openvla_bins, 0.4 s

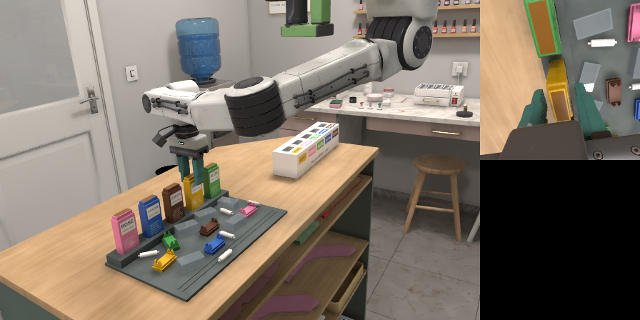R -129 49 1092, 7 94 35, 83 14 -54, 37. Base. Camera 531, -6 -94 -35

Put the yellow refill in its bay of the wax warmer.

128 135 131 128 128 128 101 128 128 128
